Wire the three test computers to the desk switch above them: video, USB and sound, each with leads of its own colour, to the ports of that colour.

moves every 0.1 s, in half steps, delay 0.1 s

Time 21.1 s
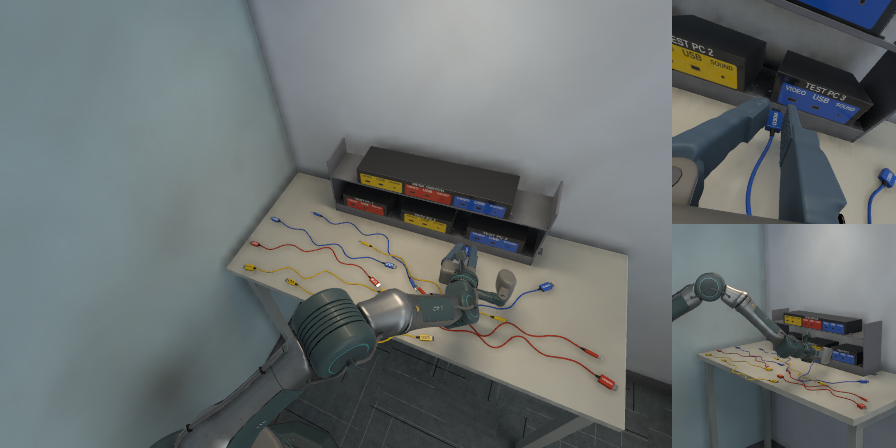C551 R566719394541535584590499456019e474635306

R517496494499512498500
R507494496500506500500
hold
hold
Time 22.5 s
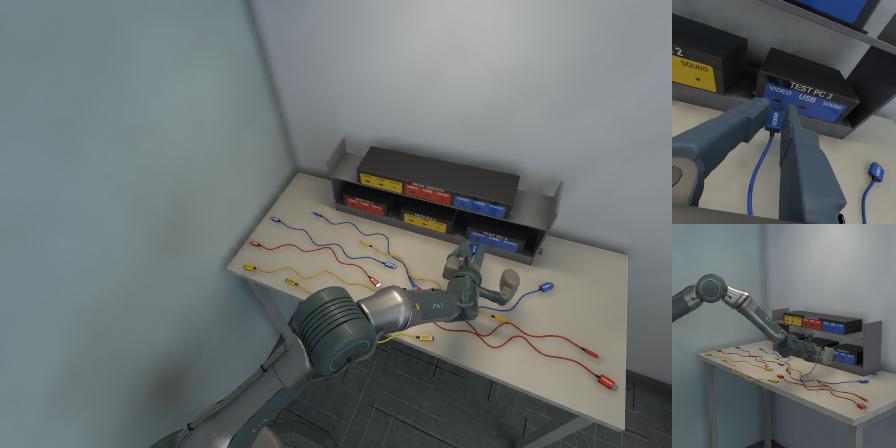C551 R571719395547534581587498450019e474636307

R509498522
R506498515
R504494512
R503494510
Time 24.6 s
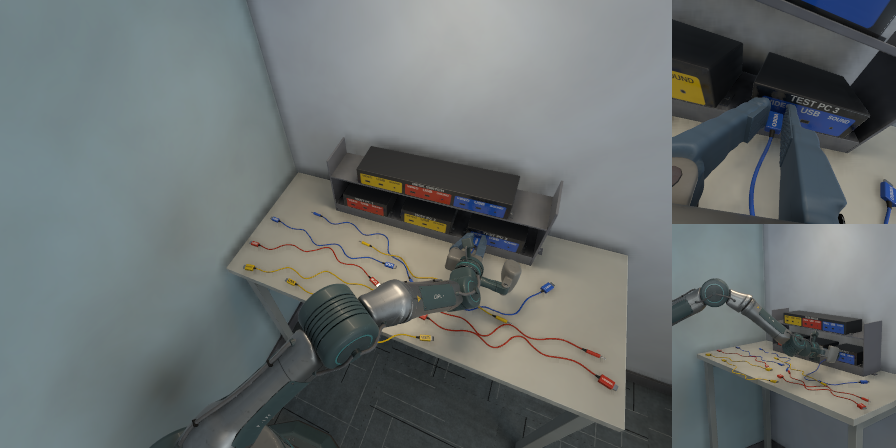C551 R573719401548534581586498450019e475640311

hold
R496494497500500500500
R495484491
R490472485499500498503
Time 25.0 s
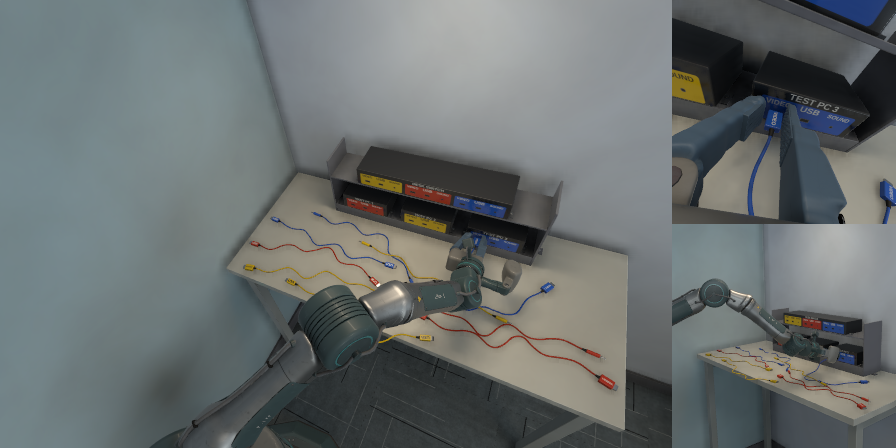C551 R574719401547535581587498450025e475640310

R467458481499494498500
R442452487501486497510
R418472508500474496500
R402502531498466496506
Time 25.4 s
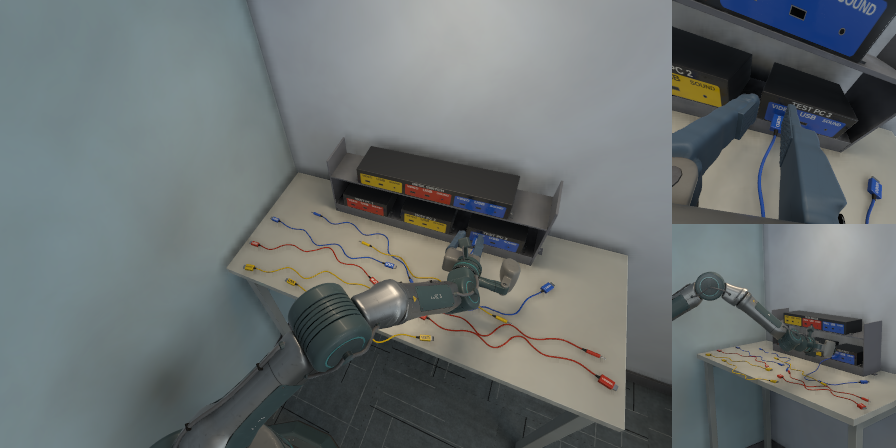C551 R568712398544534583589497454035e472633307

R393520545499460498500
R392520546500458498506
R395520542500458498500
R397520540502460498506
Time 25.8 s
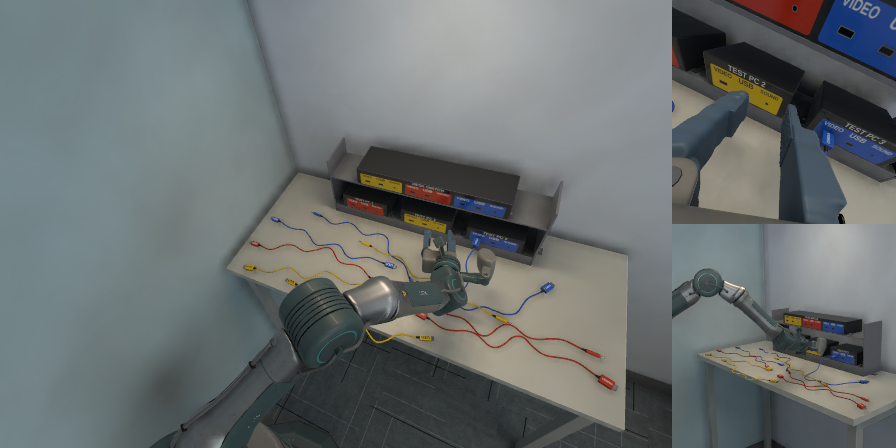C551 R547714406523534591597494478046e469631309

R398520541502460498500
R400520540502460498505
R405518537502460498500
R409518532502462499503
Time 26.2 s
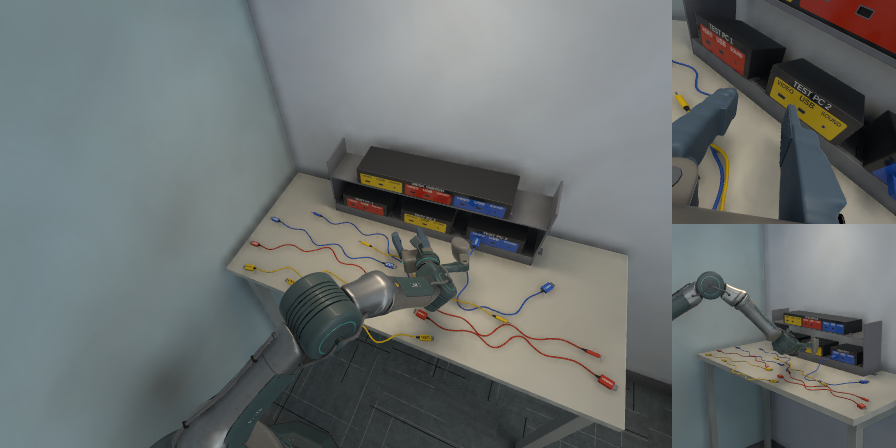C551 R530718413500533594600493502056e469634314

R425512527503468499500
R441508520503474499500
R460506513503482499500
R469504510503486499500
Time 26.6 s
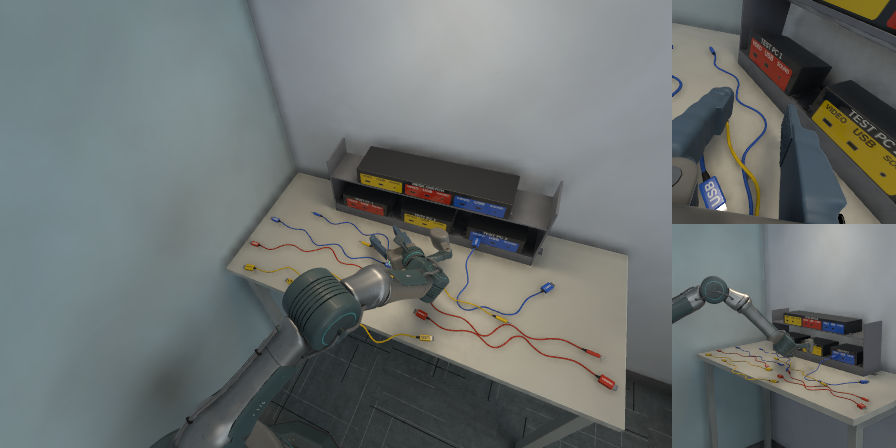C551 R512722421476532592596491528060e469639318

R481500504
R492498502500498500503
hold
R498496499
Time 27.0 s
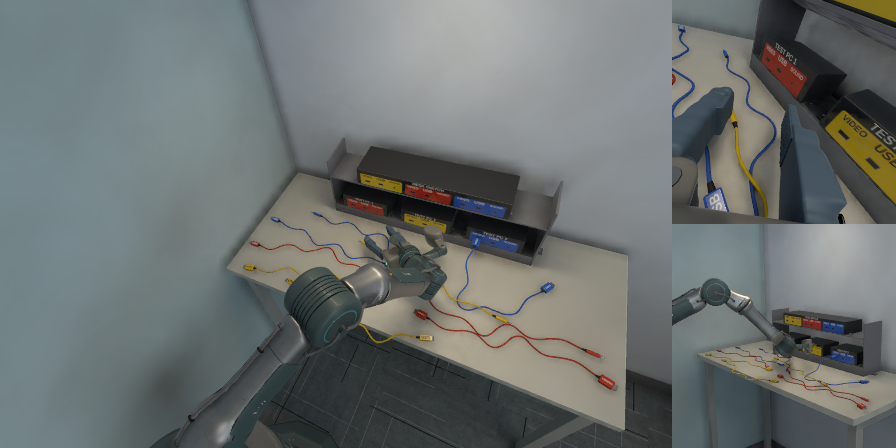C551 R508723422471531590594491534060e469641320

hold
hold
hold
R491498499500494500495
R484502499500488500486
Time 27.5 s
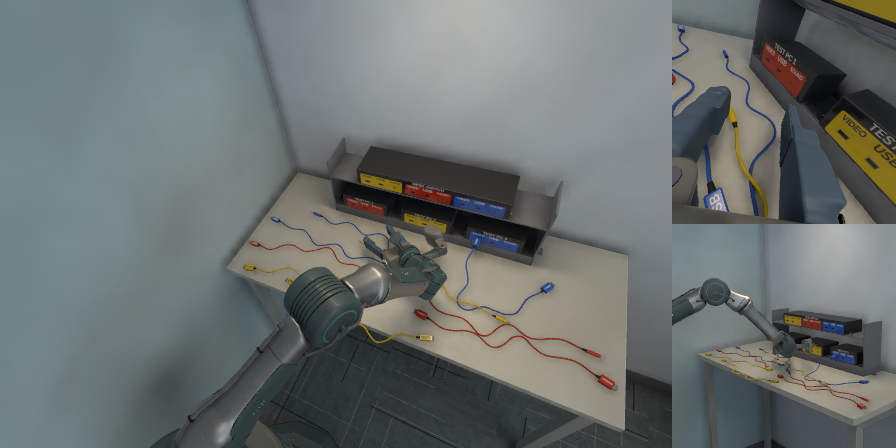C551 R508723422471531590594491534063e469641320

R473506500500482500500
R463508503500474500487
R456510501500468500500
R453512499500464500490
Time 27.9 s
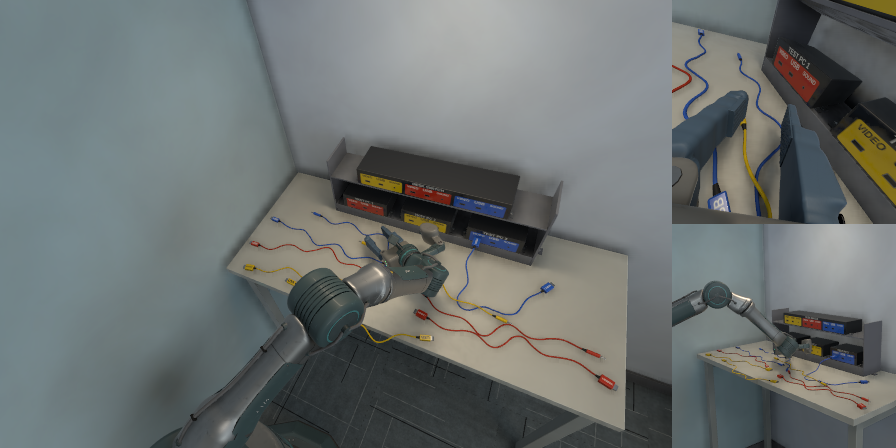C551 R503725422459531586589491545038e470644322

R453510496501466499500
R456510499500470500494
R464512500500476500500
R473516499500482500500
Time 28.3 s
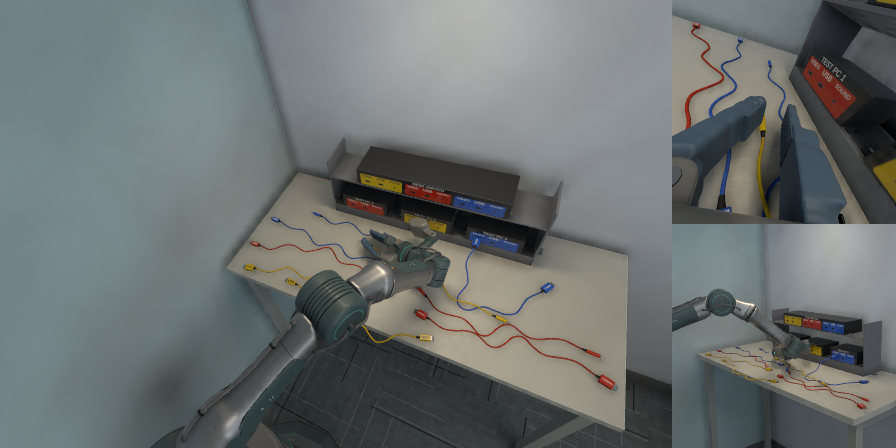C551 R494728422440531574576491565022e471652325

R482516497500490500500
R487518498
R491514496
R493510495
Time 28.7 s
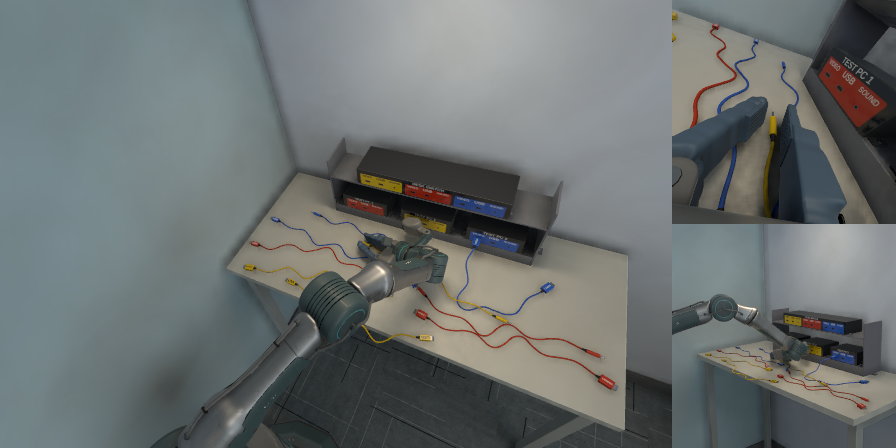C551 R490732422434532568570491571022e471657328

hold
R495504496
R496504498503500501485
hold
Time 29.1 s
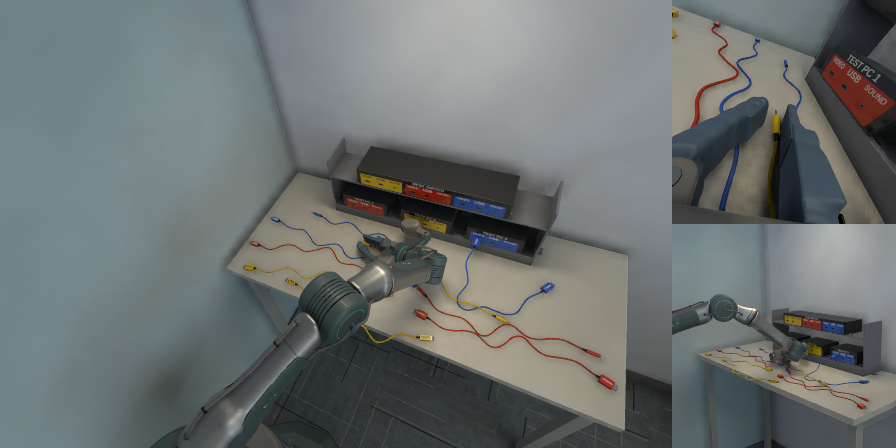C551 R490733422434532568569491571021e471657328

hold
R496502497501502502500
hold
hold
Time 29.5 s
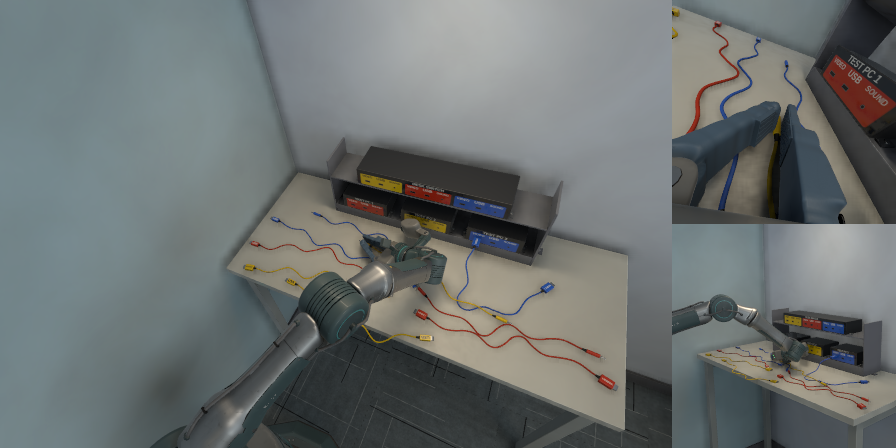C551 R489733422434532568569491572007e471658328

hold
hold
R498488497501502502500
R503472494501506502500
R517454490501516502500
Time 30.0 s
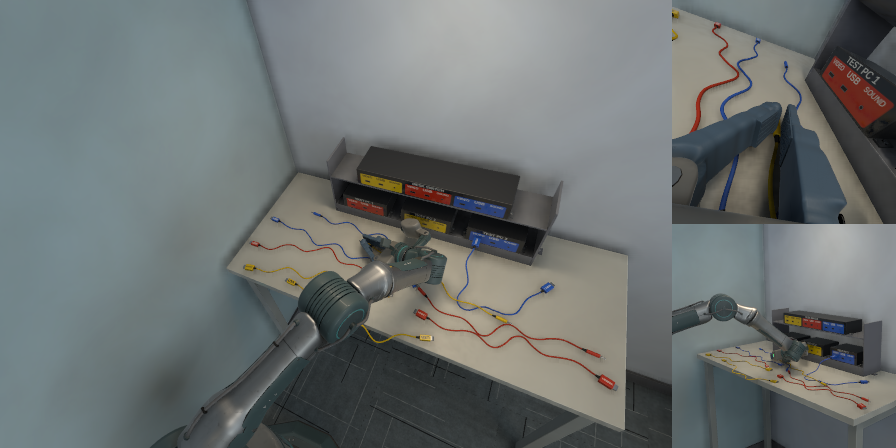C551 R489732422434532568570491571003e471657327

R533444490501526502500
R542458488499532503500
R527480493500524503500
hold
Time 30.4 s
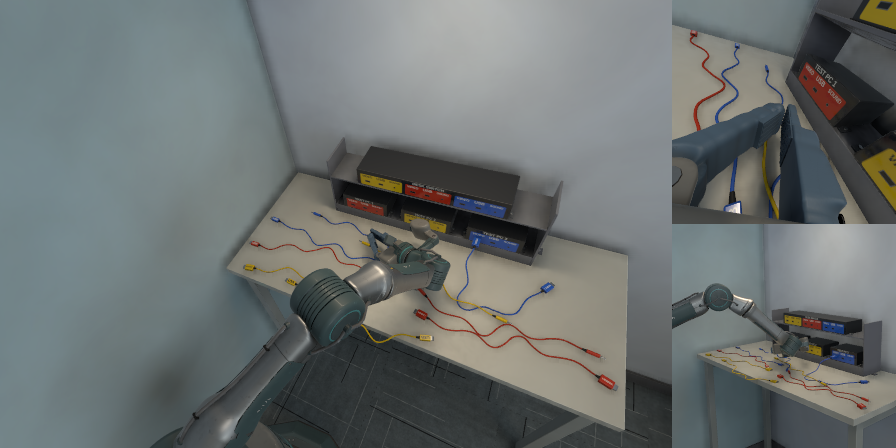C551 R497723419447531579582492557002e470646322

hold
R499498499
R499496499500500500509
R497496497500498500500
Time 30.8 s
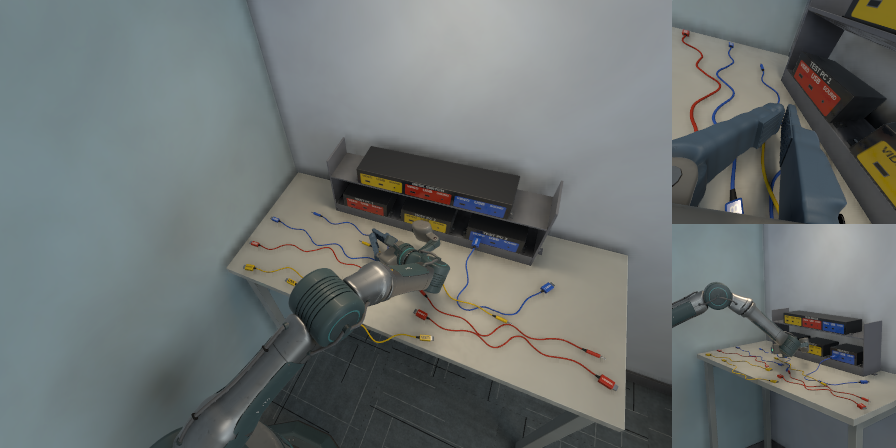C551 R497723420449530580583493556002e470645322

R499496496500492500530
R503498492503484500500
R506498489503478500518
R506498485502476499500
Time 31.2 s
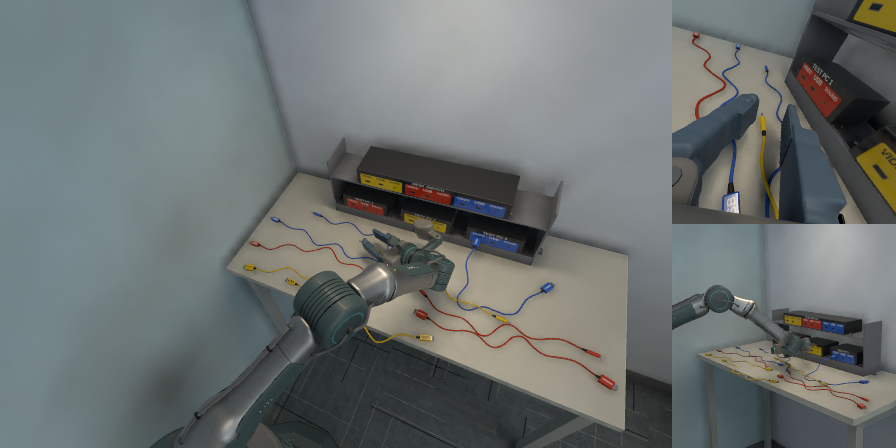C551 R498723419443530576578492562037e471648322

R505498486500478497507
R502498489501484497500
R500498493499490498500
hold
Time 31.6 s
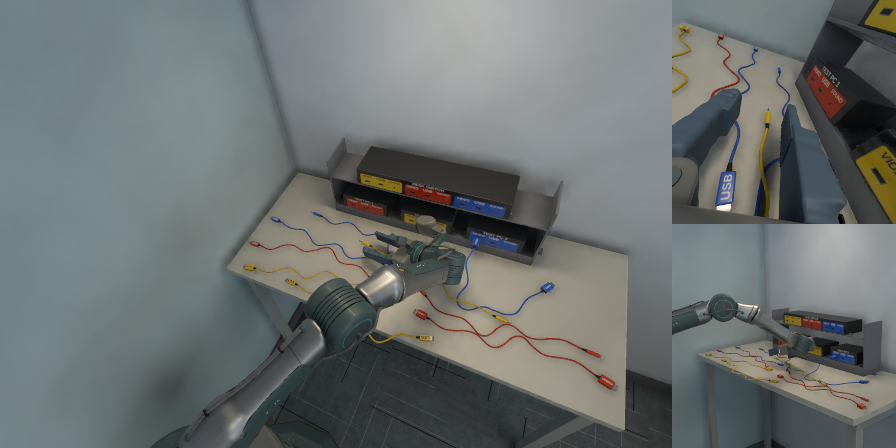C551 R499723416433530568569491572052e475656323

R497496499500498500500
hold
hold
hold
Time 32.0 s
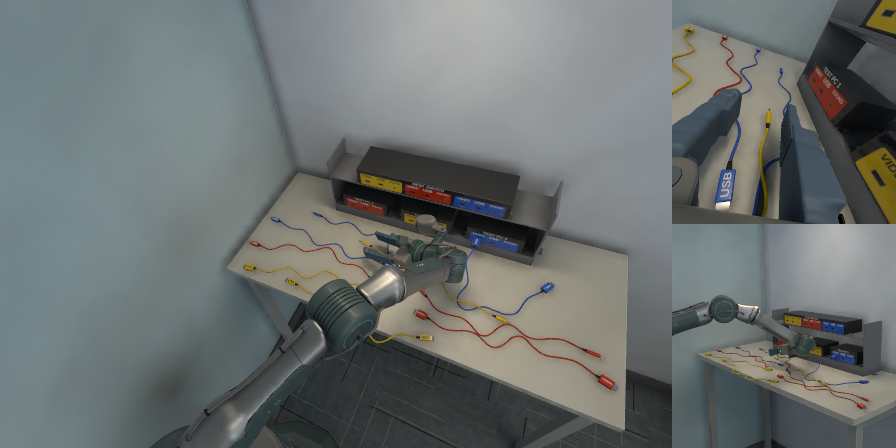C551 R499723416432531567568492573052e475658323

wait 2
R490502503500502500493
R481510510499504498477
R469518522501506497500
R462522526501506497474
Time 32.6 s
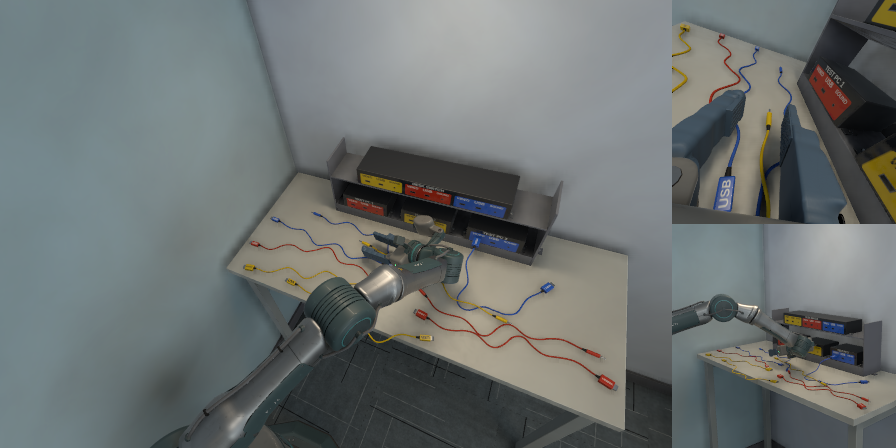C551 R497725418433531568569491572038e474657324

R467524523499506498500
R474524515499504498500
R483522507
R488520500500502500500
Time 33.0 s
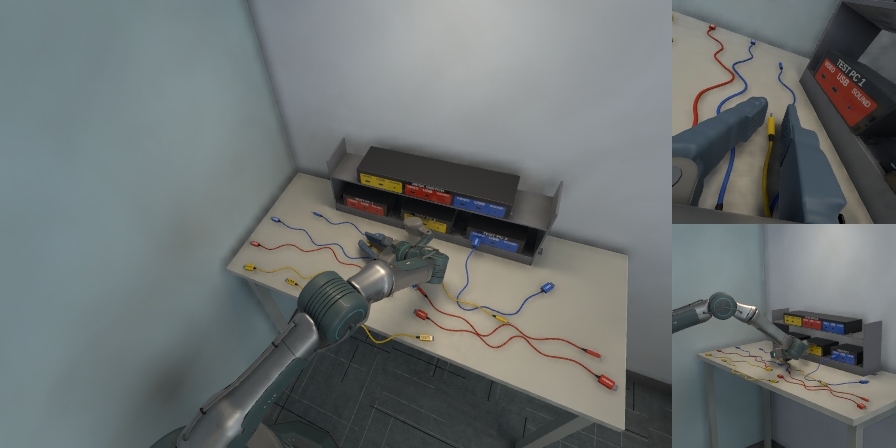C551 R491730422436532570571491569022e471655327

R492512495
R491506493
R492506495
hold
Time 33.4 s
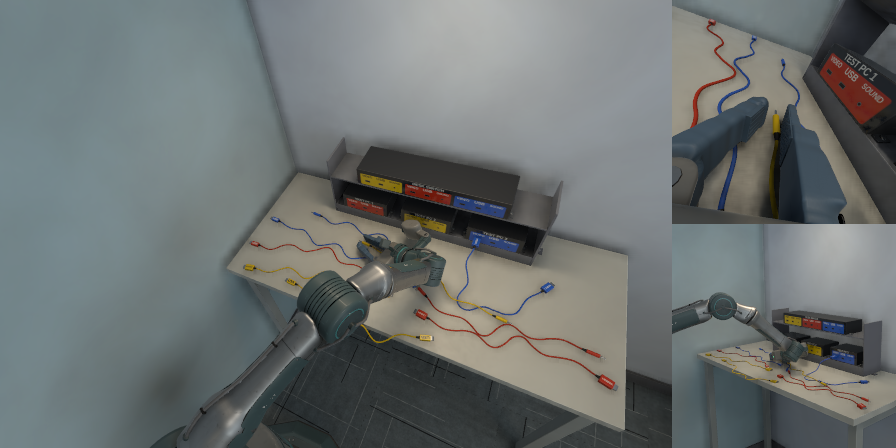C551 R490733422436532570572491569021e471656327

R496504498501500502486
hold
hold
hold
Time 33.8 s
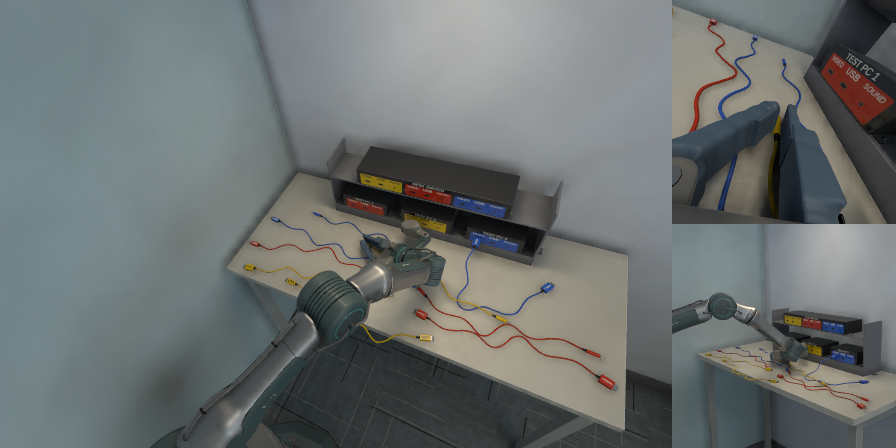C551 R490733422436532570571491569007e471656327

hold
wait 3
R498488497503502501500
R503472493503506501500
R515452491501516502500
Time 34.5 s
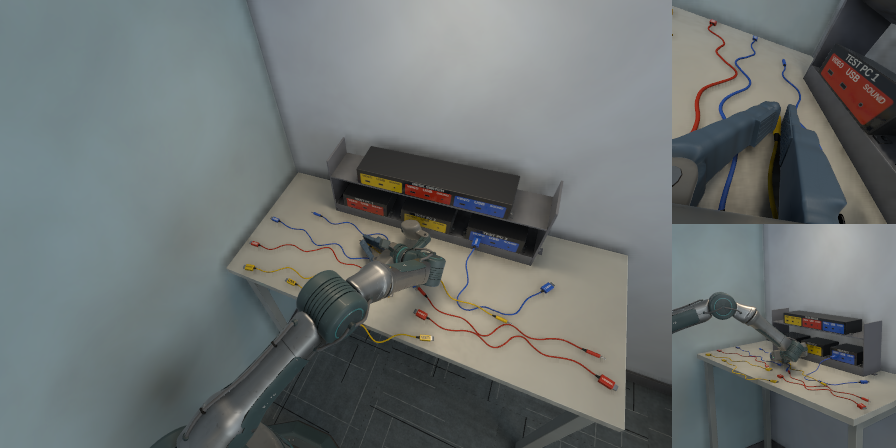C551 R490732422437532570572491569007e471655327

R530446489500524504500
R543458488501532504500
R549476488501538504500
R550488487500540503500
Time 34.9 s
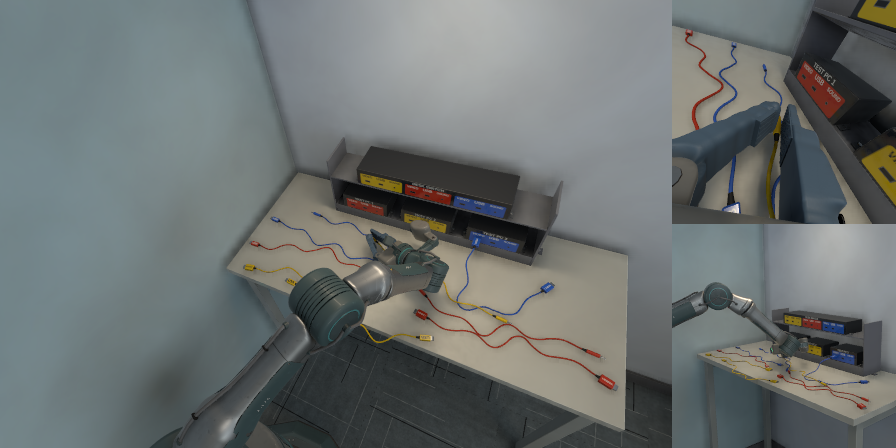C551 R497723419450530581584492554007e470645322

R552490488500540503500
R551492489500538503500
R551494488499538504500
R552492487498540504500
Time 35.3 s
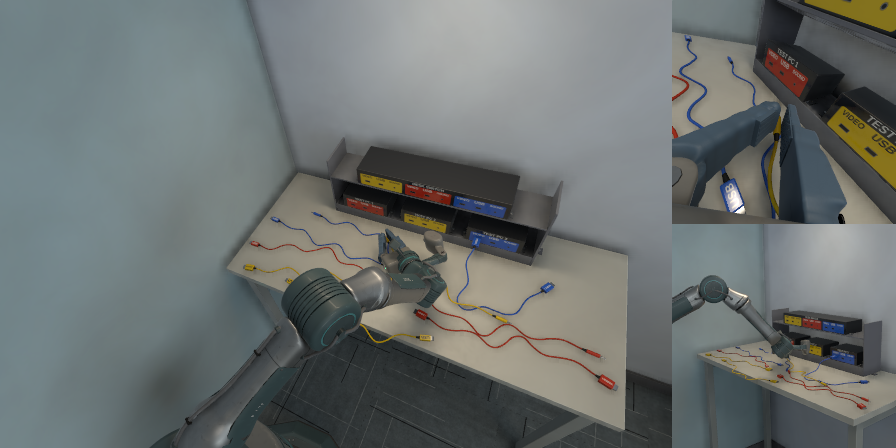C551 R508722417474529592596495529007e469638317

R552492485498540504500
R552492486499540502500
R552494486499540504500
R552492485500540504500
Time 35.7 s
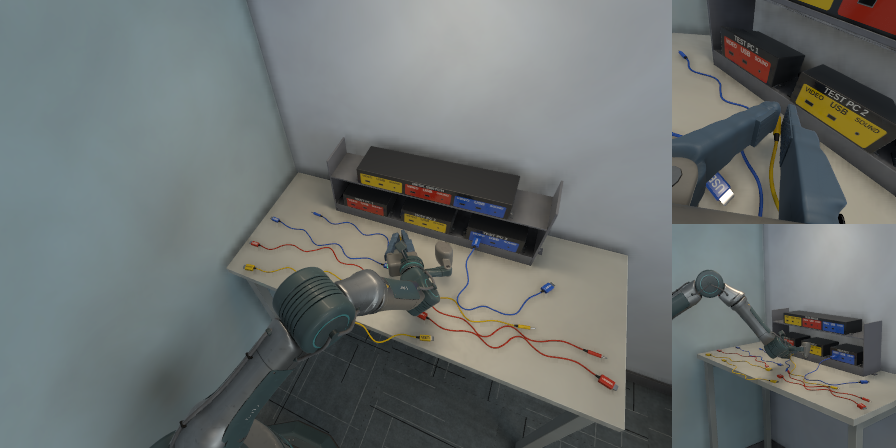C551 R520721414500529596600498500007e466632315

R552492484500540504500
R553492485500540502500
R552492484500540502500
R549492484499538502500
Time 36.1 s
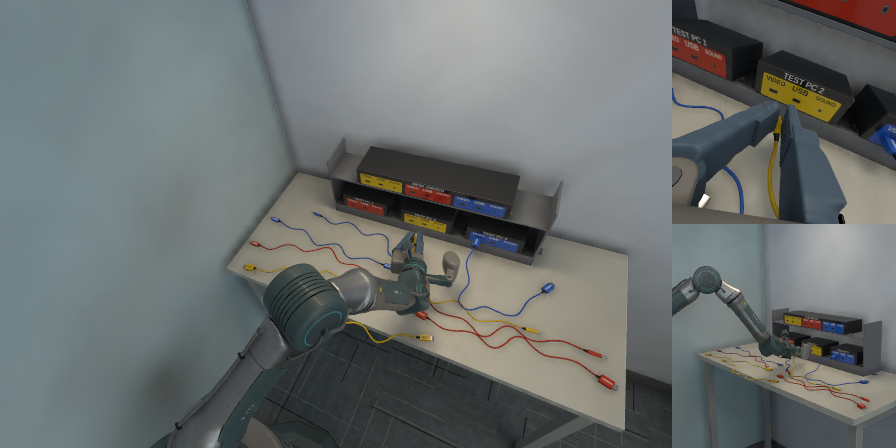C551 R531720411526529592596501472007e464629314

R545492485499536503500
R538494486499530503500
R529496490499524503500
R523494492501520502500
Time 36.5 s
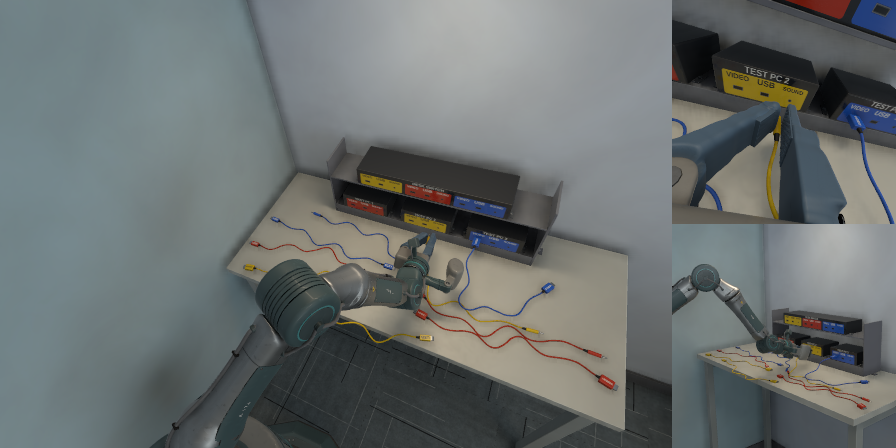C551 R540719408546531583587503451007e461627316

R515494494500516500500
R507494496
hold
hold
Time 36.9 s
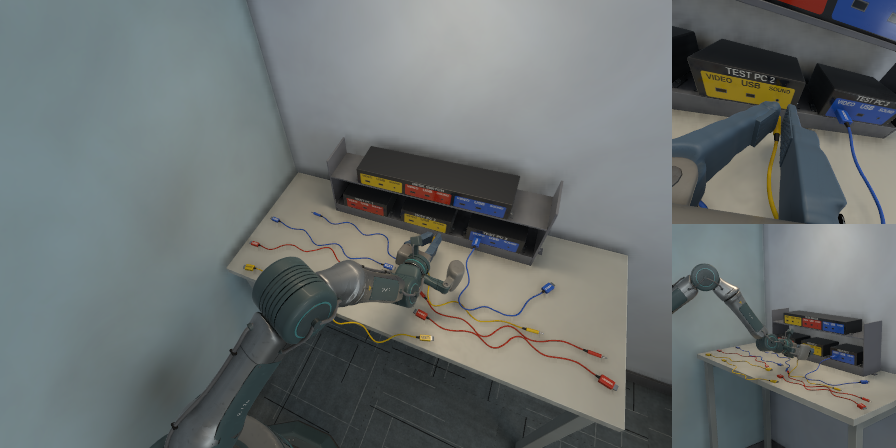C551 R543719407553531579582503443007e460626317

R499498498
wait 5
R501496507
R504498517
R508498525
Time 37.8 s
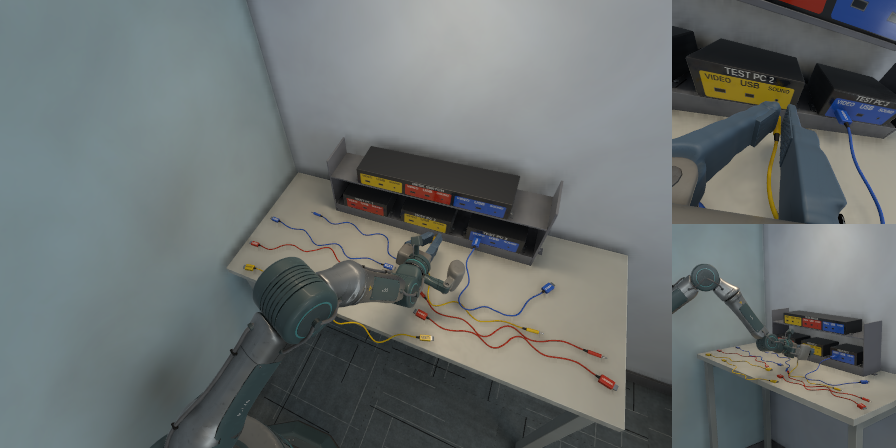C551 R544719408553531579582503443007e460627317

R508496525
R507496520
R506496516
R505496514
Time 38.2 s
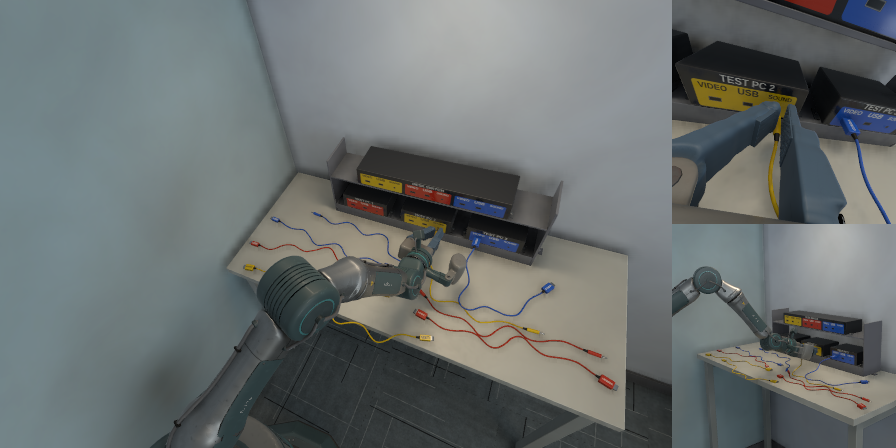C551 R546719413553531579582503443007e461629319

R502496511
R501496507500498500500
hold
R498494501500500500500
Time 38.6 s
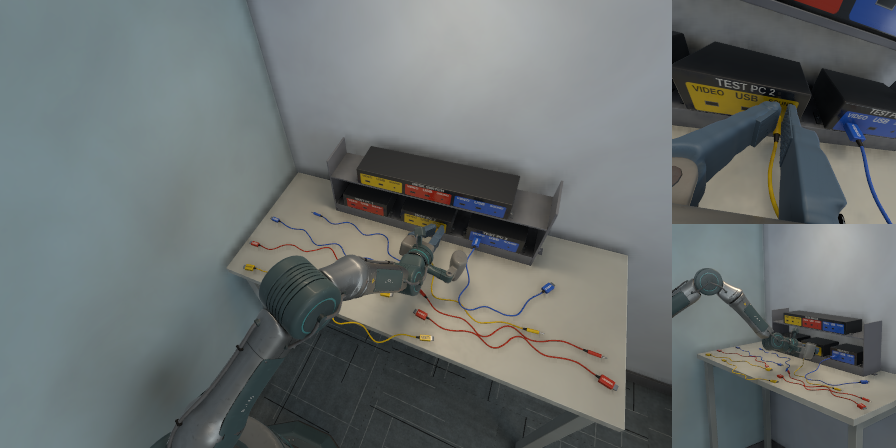C551 R547719415553531579583503444007e461631320

R498496501
hold
R498496501500500500507
R497496500
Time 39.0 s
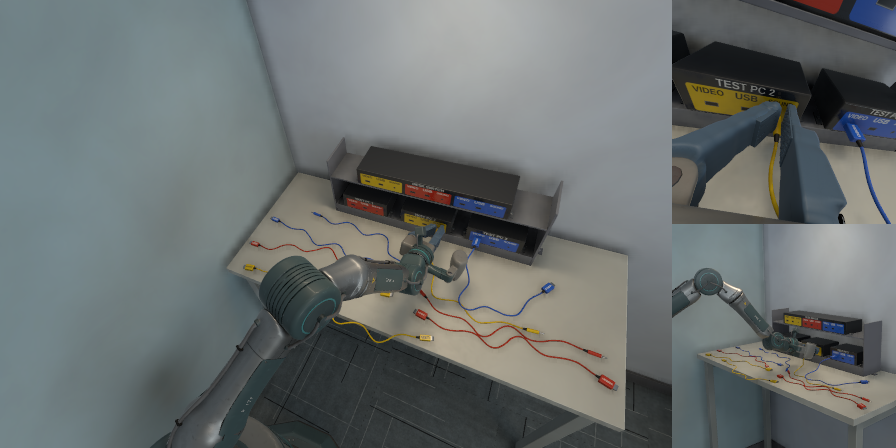C551 R547719415553532579583503444006e461631320

R497496497502498499500
R495500494502490499500
R492504491500484500500
R494502492500488500500
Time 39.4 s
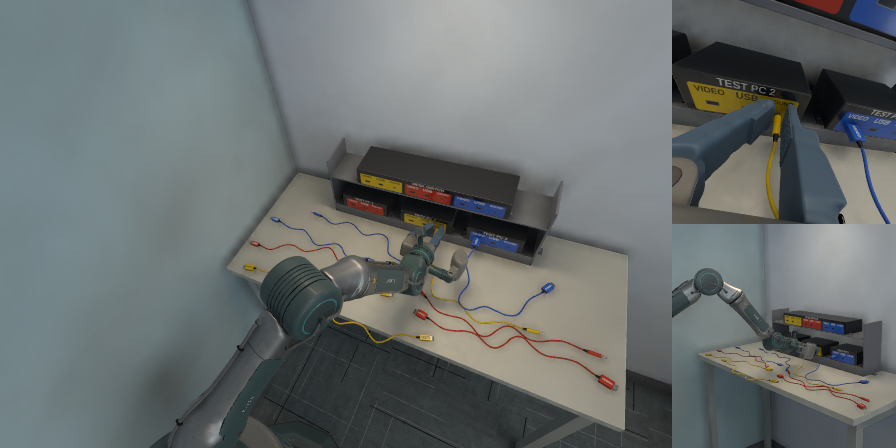C551 R547719415550531580584503446013e462631320

R495498496500494500500
hold
hold
hold
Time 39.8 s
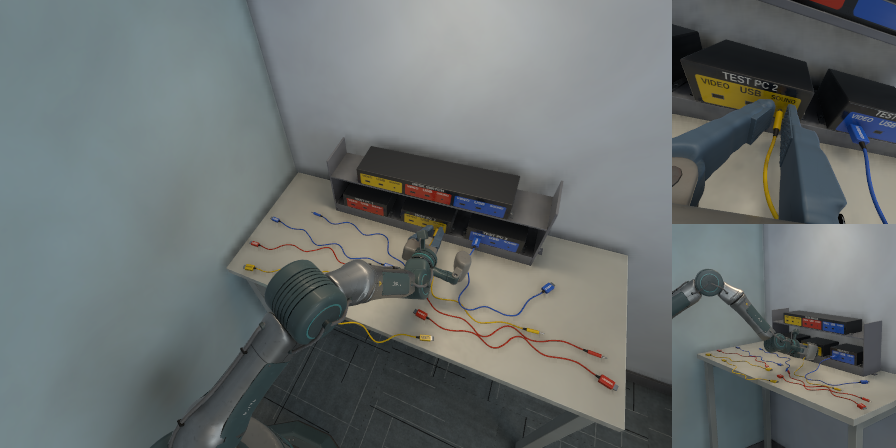C551 R546720414546532583587503451013e463631318

R496498498500500500487
hold
hold
hold
hold
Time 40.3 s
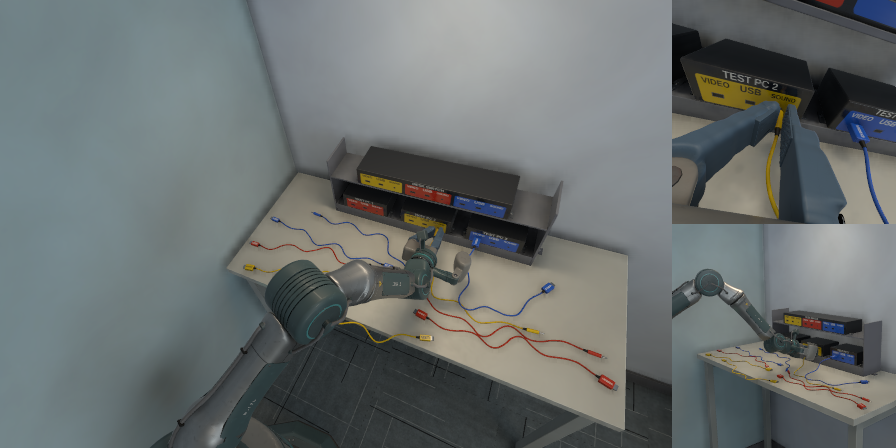C551 R546720414546532583587503451008e463631318

hold
R497496500498500501500
R497494500497500502500
R498494504494500502500
R500494510
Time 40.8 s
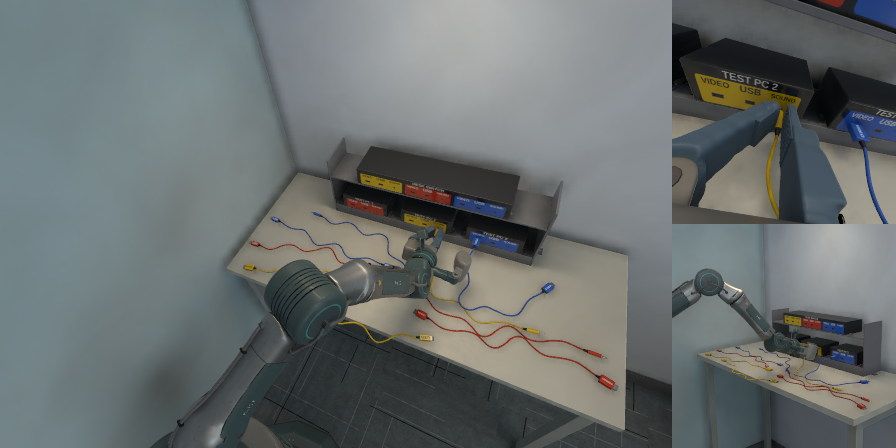C551 R546720414546533583587503451007e463631318

R502494516
R504494519503498498500
R503492522
R504492524
